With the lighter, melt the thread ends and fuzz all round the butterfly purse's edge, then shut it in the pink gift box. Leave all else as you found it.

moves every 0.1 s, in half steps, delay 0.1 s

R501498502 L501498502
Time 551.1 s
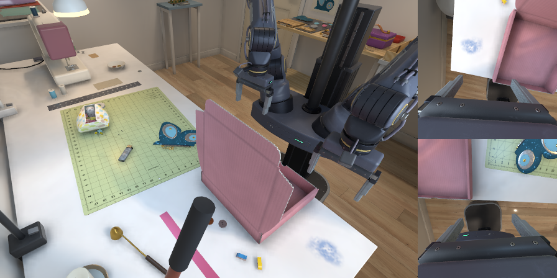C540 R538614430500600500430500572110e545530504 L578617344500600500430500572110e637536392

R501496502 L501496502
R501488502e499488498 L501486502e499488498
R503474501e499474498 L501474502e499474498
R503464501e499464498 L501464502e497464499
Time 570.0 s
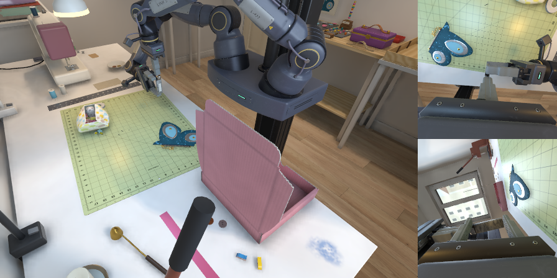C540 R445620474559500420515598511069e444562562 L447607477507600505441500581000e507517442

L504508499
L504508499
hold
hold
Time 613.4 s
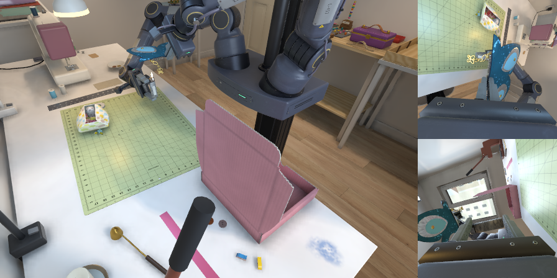C540 R444614456559490420521598503069e439568551 L466573438460574554456433560003e559496390

R508530586511498509500
R508522565508498506500
R506512540506500505500
R504504520
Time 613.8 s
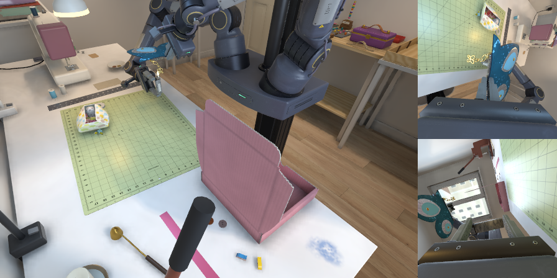C540 R445620473559499419516598510069e444563561 L466573438460574554456433560003e559496390

R502500506
hold
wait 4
R504500499
hold
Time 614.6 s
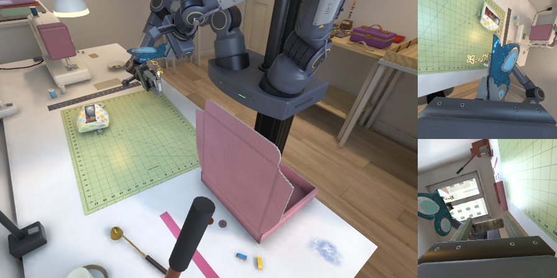C540 R445620474559500419515598511069e445562562 L466573438460574554456433560003e559496390

R504498499
hold
R502498499
hold
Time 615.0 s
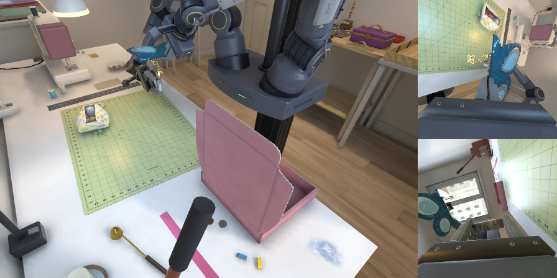C540 R445620474559500419515598511069e445562562 L466573438460574554456433560003e559496390

hold
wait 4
R502498499500500500508
hold
hold
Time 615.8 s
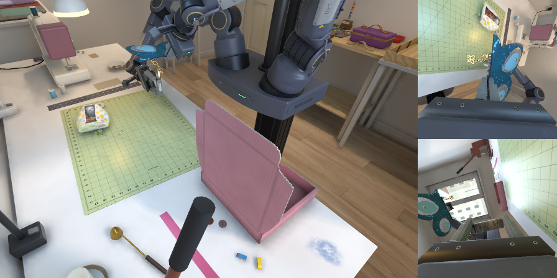C540 R445620474559500419515598511069e445562562 L466573438460574554456433560003e559496390

hold
R502498499500500500508
hold
R504498499500500500508
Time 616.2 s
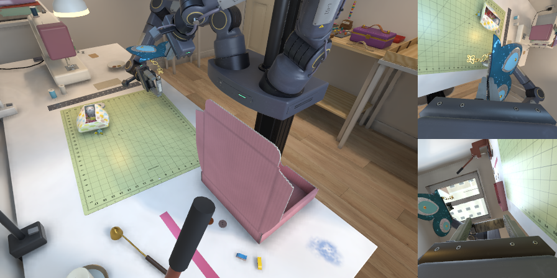C540 R445620474559500419515598511072e445562562 L466573438460574554456433560003e559496390

hold
R503498501500500500508
hold
hold
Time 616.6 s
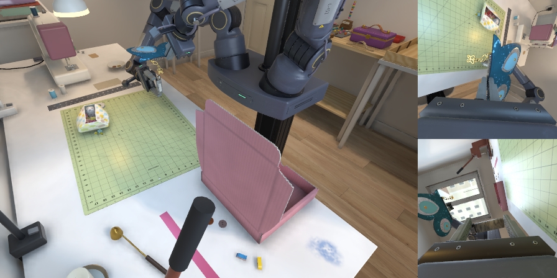C540 R445620474559500419515598511073e445563562 L466573438460574554456433560003e559496390

hold
hold
R501502489503498510500 L508500498
R499504475507496521500 L515502493
R495508458511492534500 L527504485
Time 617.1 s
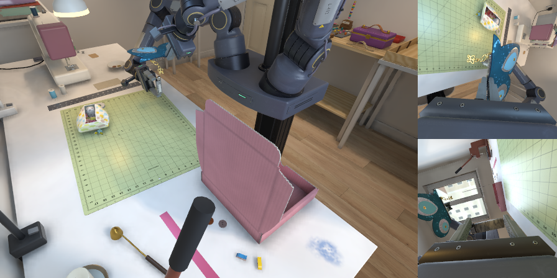C540 R445621473560504420510599513073e444562561 L467573438460574554456433560003e559496390

R493512444512490546500 L540508479497498499500
R491512438512488553500 L558514469
R487512439513486555500 L572518461497500497500
R488512441511484555500 L582524455497502497500
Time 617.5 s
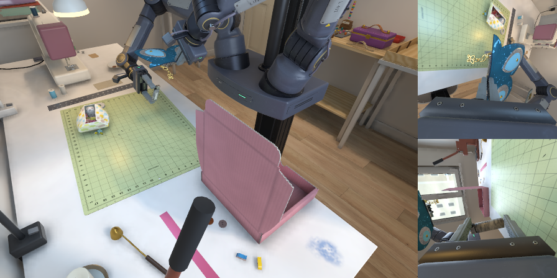C540 R442624461560532427475595521073e441553553 L476576432460575553455434560003e566495390

R488512443508480552500 L588526452497502497500
R489512445507476550500 L588528447495500497500
R487512445505474551500 L583530445494500495500
R487510445505472549500 L582534441494500495500
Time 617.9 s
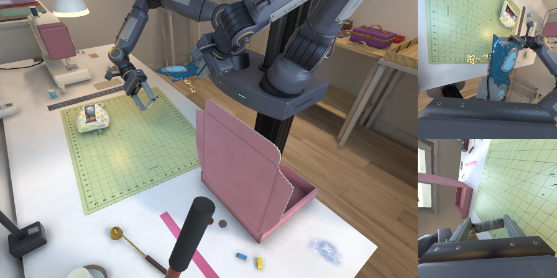C540 R439627448553559439437575518073e438544539 L495582421462578550454437563003e580492392

R489510451506470546500 L577536438494500495500
R489510453505466544500 L574540435494500494500
R488510454505462542500 L573542431492500494500
R488510455507460542500 L568544429492500494500
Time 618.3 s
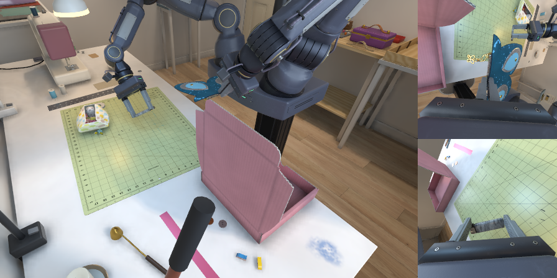C540 R436629437542578454413548501073e437537524 L511590407465581547451442565003e588491395

R488508455507460542500 L565546427491500492500
R489506457506458538500 L563548426491500492500
R489506457507456536500 L562548424490500495500
R487506460508456531500 L558546425490500495500e513524469
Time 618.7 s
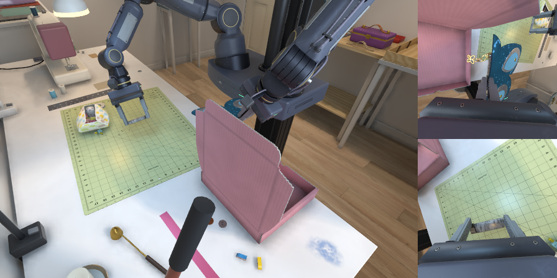C540 R433631427529591470406521473073e439534507 L525601390469585542449448568003e590493392

R489504459509454529500 L556548426491500492500
R489504459508452527500e515516434 L556550430491500492500
R489504459508450527500e516520436 L554550433489500493500
R488510462510452524500 L549550441487500493500
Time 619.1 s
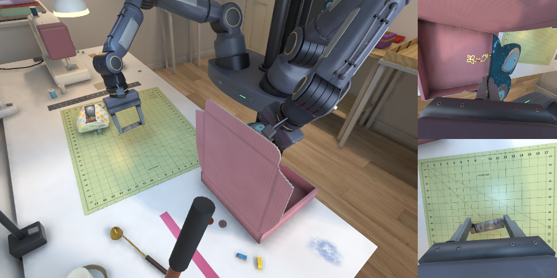C540 R430633417517597485419505442073e442535492 L538612374473589536447455572003e593499385

R489518466509454522500 L541552450487500492500
R490532469508456518500 L534556460486500490500
R492542475507460515500 L526556469486500490500
R493552479505462511500 L518558478486500490500
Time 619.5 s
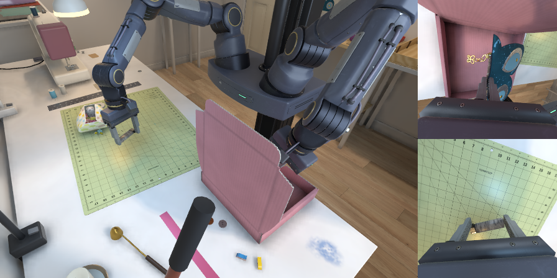C540 R428638409505600495444499417073e446541479 L546625363480594527444466575003e592505379

R495554483505466509500 L512554484486500490500
R496548489504474507500 L509552489486500490500
R496536495503484503500 L508550493486500490500
R499528498 L507546496487500492500
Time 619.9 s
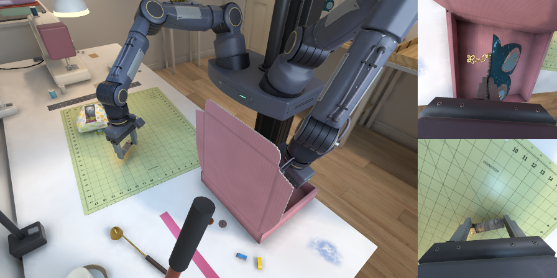C540 R427649406500600500464500407073e449551471 L549637359487597518442478578003e587511373

R501522502 L505540496489500493500
R501514502498500501500 L506536498491500492500
R501508502 L504532499492500494500
R501504502 L502526499492500496500
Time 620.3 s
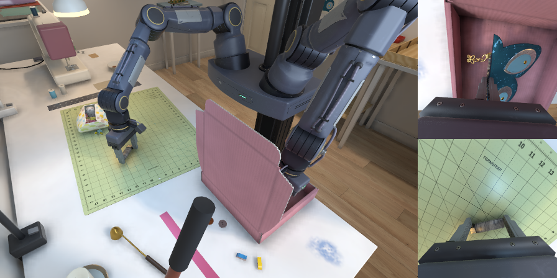C540 R426654405500600500466500406073e450555469 L550647358493599511441487580003e579515369

L502522499492500496500
L501520502494500495500
L501516502495500497500
L502512499497500497500
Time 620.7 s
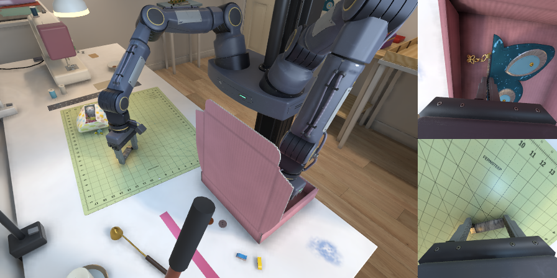C540 R426654405500600500466500406073e450556469 L550652357496600506441493580003e572518367

L501508502497500499500
L501504502
L501502502
L501500502
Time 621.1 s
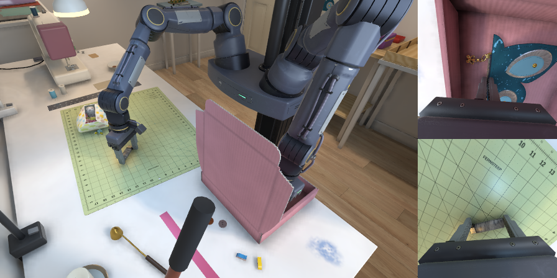C540 R426654405500600500466500406073e450556469 L550654357496600505441494580003e569519366

hold
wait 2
R501500504
R500500506 L497498505
L498498507
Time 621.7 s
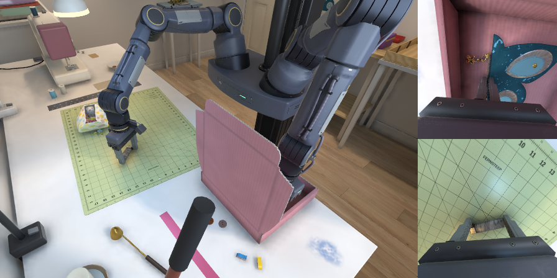C540 R426654405500600500466500406073e450556469 L550654357496600505441494580003e569520366

L499498504499500498500
hold
hold
R501500502500500500521 L501500502500500500512
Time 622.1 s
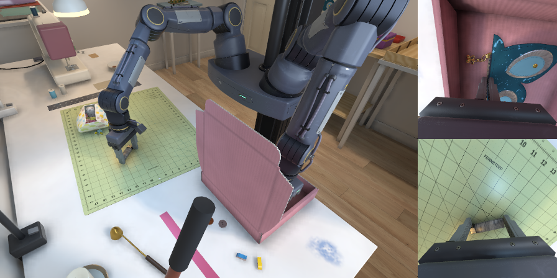C540 R426655406500600500466500406073e449556470 L550654357497600504441495580003e568519367

hold
hold
L501498502
hold
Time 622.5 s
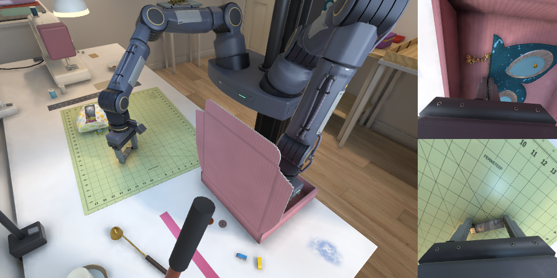C540 R426655406500600500466500406073e449556469 L550654357497600505441495580005e568520366

hold
R501496502
R501486502 L501488504
R501474504 L499474504
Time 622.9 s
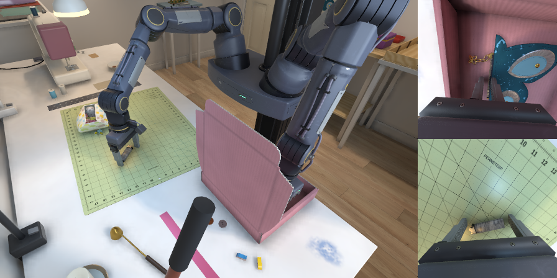C540 R426655406500600500466500406094e449556469 L550654357497600504441495580015e568519367

R502454506 L499452504498502501500
R503432510500502500492 L500430506498508501500
R510416524500508500500 L497412511500524500500
R515406541500514500483 L493400517500542500503
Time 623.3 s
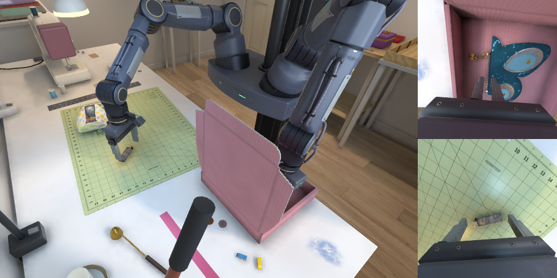C540 R427645407500600500465500406094e449548472 L550644358497600504443495582015e572511372

R517402555500518500500e497412558 L491398524498552501500
R521396560500520500486e502410566 L489394526498558501500
R522400562500520500500 L485396526498558501500
R522400562500520500491 L479400526498556501500
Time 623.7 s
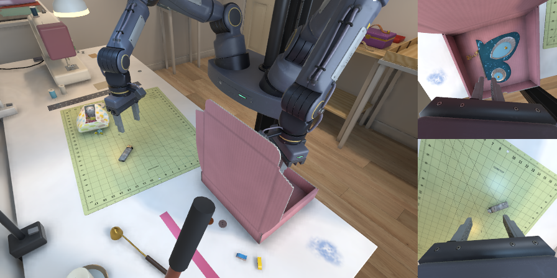C540 R431624417499600500454500411067e449528484 L548622362498600504477496597018e582497386

R522398562499520498500 L467404529498554501500
R522398562501522497490 L457408530498550501500
R522400564502522499500 L442412531498548501500
R524398564502522499489 L431416534500548500503
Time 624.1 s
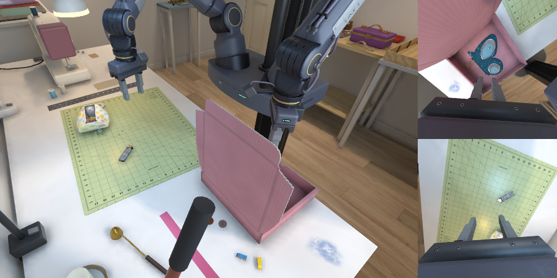C540 R435602430500600500440499420048e455510499 L541600368499600502517498598018e588488401

R524400564499520498500 L421422535500544500500
R524398564499522498491 L411424538498544501504
R522400564502522499500 L404426541498542501500
R521406560502520499496 L401430539498540501500
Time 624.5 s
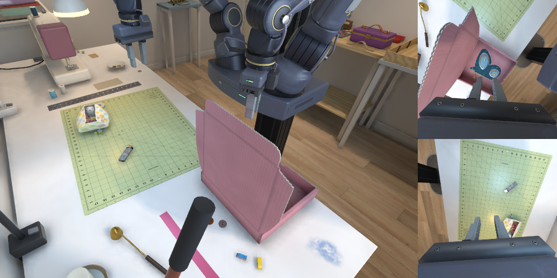C540 R441580444500600499428499431028e466496515 L524583376500600501551499586022e587487403

R517424549500516500500 L399430540498540501500
R512452532499510498500 L407436537500538500500
R507474517 L425448530500530500500e451516471
R502492506502502499500 L452466519500520500500
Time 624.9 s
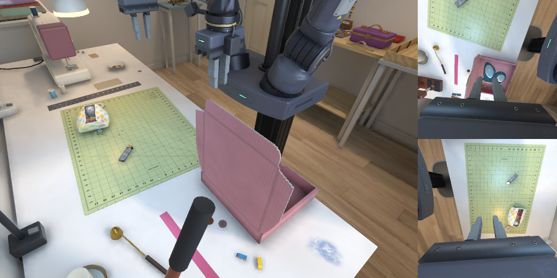C540 R444564455500600499420499440024e476489525 L502567384500600500574500567022e576489398

R503498501 L476482510
L493494504
L503498501499500503500
hold
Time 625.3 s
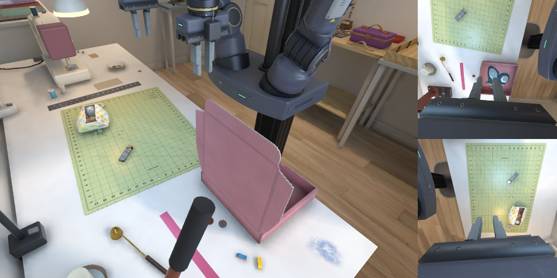C540 R444563455500600500419500441024e477489525 L495563387501600500580499560022e572491395

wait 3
L502500499
hold
L502500499
hold
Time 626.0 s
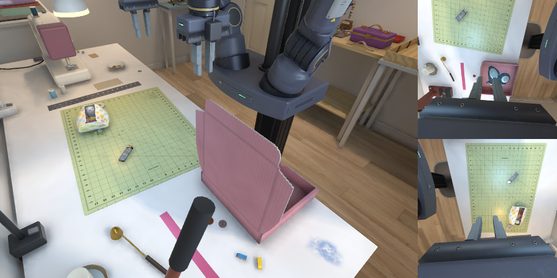C540 R444563455500600500420500441024e477489525 L495563387500600500580500560022e572490395

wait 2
B498505500
B495513500
B492523500
B489533500
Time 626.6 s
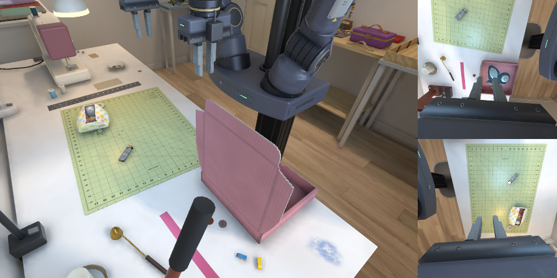C540 R446563454500600500419500441024e479489524 L497563386500600500580500560022e574490394

B486542500
L504500499 B483550500
B481555500
B480558500
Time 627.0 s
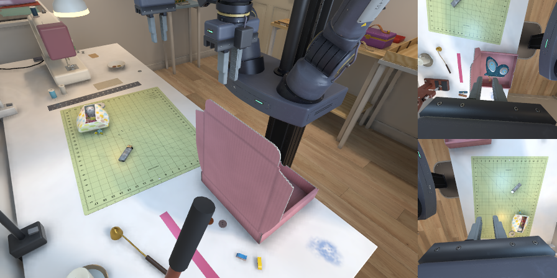C540 R462563443500600500420500441024e494489513 L512563375500600500580500560022e590490383

B479563500
B479562501
B478563501
B479560500
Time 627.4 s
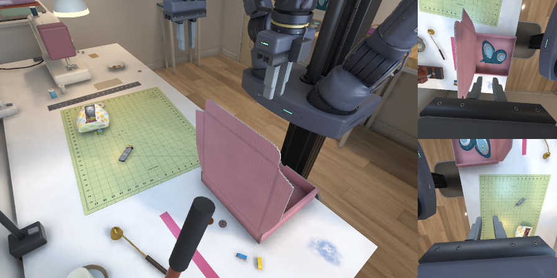C540 R482563429500600500420500441024e517489497 L533563361500600500580500560022e613490367

B481555500
B483550500
B486543500
B489533500
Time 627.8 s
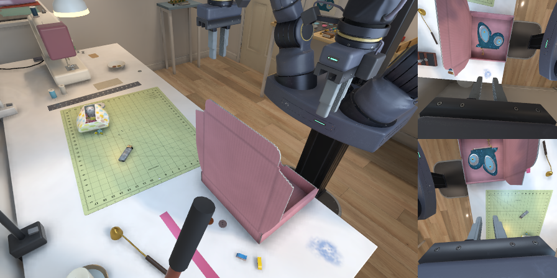C540 R505563414500600500420500440024e539489482 L556563345500600500580500560022e635490352

B491525500
B494516500
hold
hold
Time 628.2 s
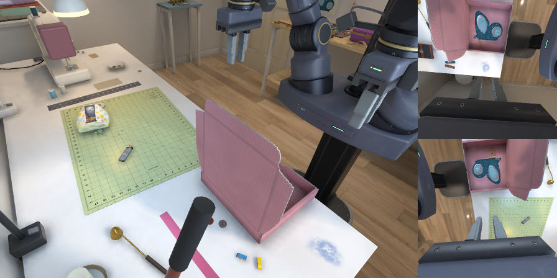C540 R517563405500600501420500441024e549489475 L568563336499600500580500560022e645490346

hold
hold
hold
R494502494 L492502494
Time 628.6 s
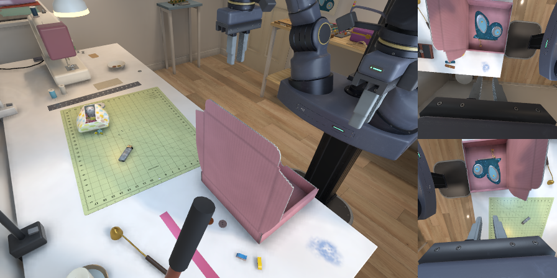C540 R517563405500600500420500441024e549489475 L568563337500600500580500560022e645490346

R480506483 L477506488
R462512466 L455512476
R450516453 L439516467
R442520447 L431518461
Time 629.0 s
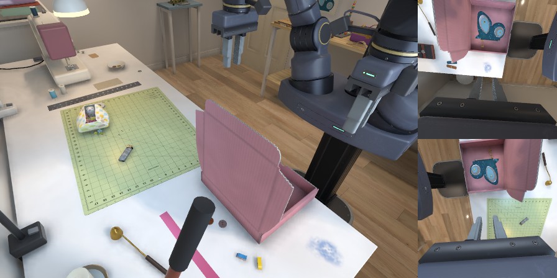C540 R513564401500600500420500440024e545491471 L563564334500600500580500560022e640493343

R441520445 L431518459
R443518445 L431520461
R446522448 L434522462
R453532458 L444532467500502500500
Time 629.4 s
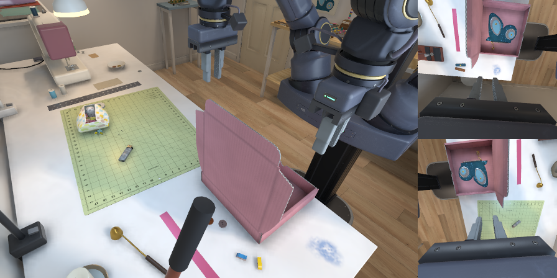C540 R499569389500600501420501440024e535500457 L547569325500600500580500560022e624501337

R465540469 L459540475
R484538484 L480538490
R497528497 L497526499
R503514503 L504514501
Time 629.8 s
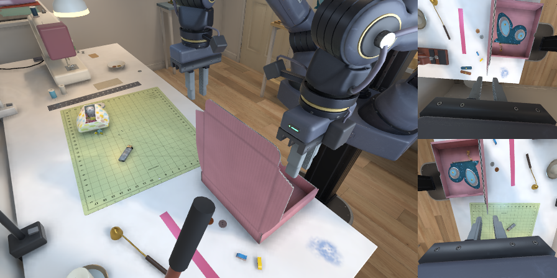C540 R491577381500600501420501440024e530507449 L537577319501600501581499559022e614509334

hold
hold
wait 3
L501496504
hold
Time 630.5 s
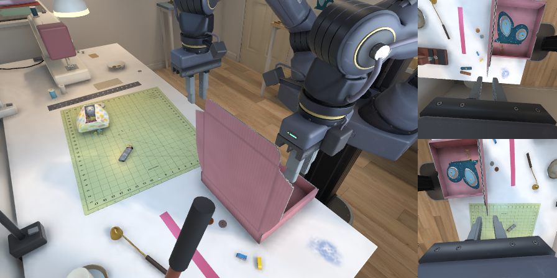C540 R491579381500600500420500441024e530508449 L537579319500600500581500559022e614510334

hold
hold
R503516501498500501496 L503516501500500500497
R502534499 L502534499
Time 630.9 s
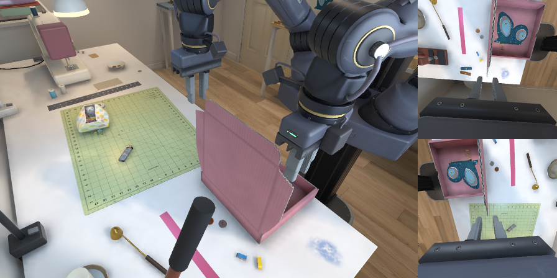C540 R491579381500600500420500440024e530508449 L537579319500600500581500559022e614510334

R500542500 L502542499500498500500
R502542499 L503542501
R503530501 L503532501
R503518501500500500496 L503520501499500503496
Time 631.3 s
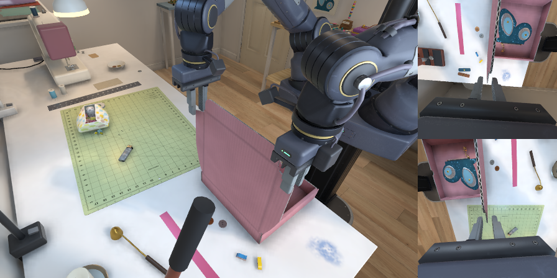C540 R491588381500600500420500441020e528510449 L537588319500600500580500560019e613512333

R503508501 L503508501
R503502501500500500496 L503502501500500500496
hold
R501498502500500500497 L501498502500500500497
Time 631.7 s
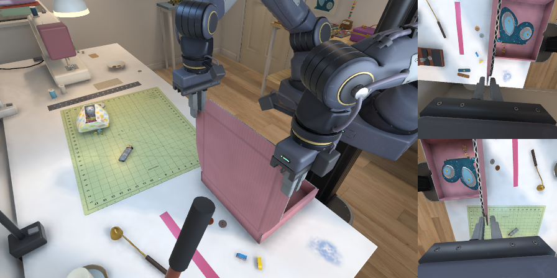C540 R491590381500600500420500441012e527511448 L537590319500600500580500560011e613512332

hold
R503498501500500500497 L503498501500500500497
hold
R503498501500504500497 L503498501500498500500
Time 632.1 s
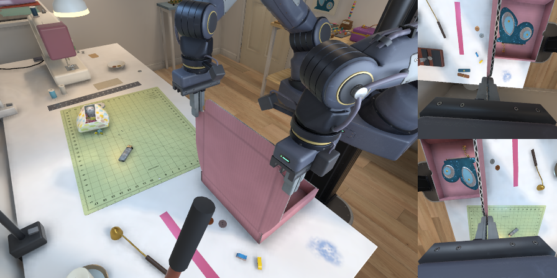C540 R491590381500600500420500441002e527511448 L537590319500600500580500560002e613512332

R506498505500518500500 L506498505500482500500
R511498507500536500500 L509498510500464500500
R515498508500550500505 L512498513500450500500
R517498507500558500500 L511498515500442500500e504490507
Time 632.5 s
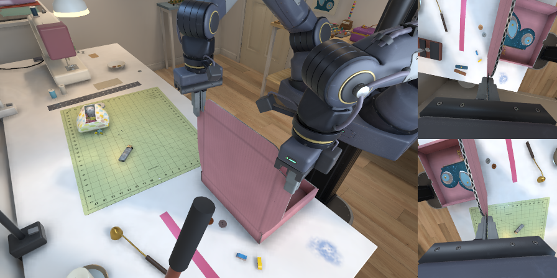C540 R493590382500600500410500457002e528509448 L538590320500600500568500574002e613511333

R520498504500568500500 L510500518500432500500e503490510
R524498503500576500500 L509498522500424500500
R527498498500580500500 L508498525500420500500
R526498496500582500500 L504498526500418500500
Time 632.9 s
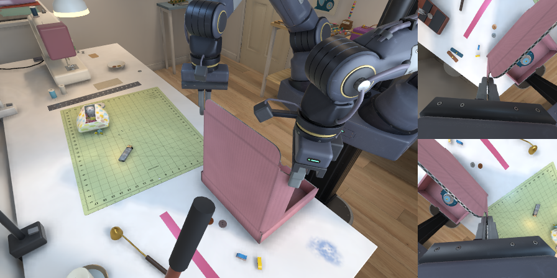C540 R497590383500600500400500508002e532505448 L540590324500600500522500598002e615508336

R527498492499586498505 L498498528500414500500
R526498488499588498500 L494498527500414500500
R522498483499588498500e514496479 L491498526502414499500
R519498481500584500500e512498477 L488498523503414501500
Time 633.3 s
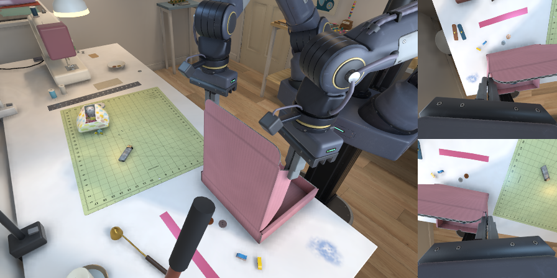C540 R501590381500600500425500567002e537502445 L540590329500600499459501591002e613504341

R517498480500582500500 L484500522501416502500
R512500479498578501500 L483500518500422500500
R508498479497572499500 L483500514500428500500
R507498481497562499500 L485500511501438502500
